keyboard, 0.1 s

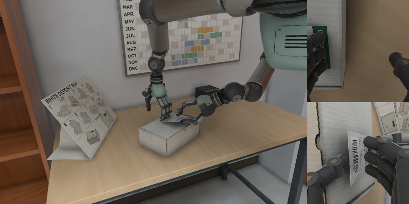R 106 392 856, -84 50 20, -41 -83 37, 18, tips 0 -19 145, 23 17 147, 0 17 147, -23 17 146. L -6 402 952, -4 100 5, -73 -6 68, 90, tips 0 55 145, 23 -52 147, 0 -53 147, -23 -53 146. Base. Camera 511, -2 35 94, 100 6 0

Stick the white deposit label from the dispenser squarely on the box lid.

L> a1 f4 x1
